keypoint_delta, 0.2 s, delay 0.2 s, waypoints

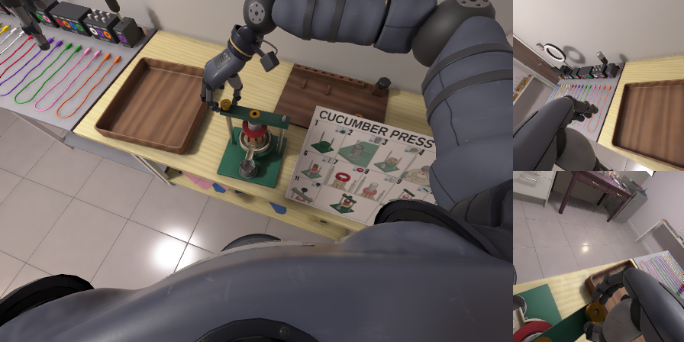R -83 441 391, 1 100 0, -95 0 -31, 33, tips 15 23 124, 23 71 125, 7 71 125, -10 40 66, -22 39 60. L -368 223 375, 0 100 1, 46 1 -89, 96, tips 15 12 123, 21 -106 124, 4 -106 125, -13 -107 122, -28 -104 102. Base. Head -12 66. Camera 654, 0 91 41, 100 0 0

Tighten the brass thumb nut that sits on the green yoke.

R501501499462500518535499485t500508500i500493500m500493500r500500500l500501499 L500501500498499498501500500 B500500500 E496497
